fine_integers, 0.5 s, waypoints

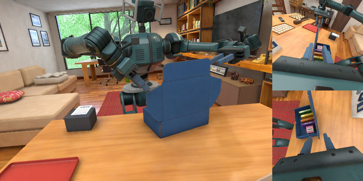R 558 -198 236, -4 64 -77, 100 8 1, 39. L 530 136 285, 6 -95 -29, -100 -7 0, 32. Base. Camera 1052 -361 377, -92 26 -29, 29 95 -7
55773,-19811,23595,-17395,-18890,-6379,3882,52958,13587,28459,14814,-13807,10940,3168,0,0,0

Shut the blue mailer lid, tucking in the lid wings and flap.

55769,-19820,23582,-17402,-18884,-6375,3882,53198,10690,27859,14818,-13803,10942,2868,1,-2,-1
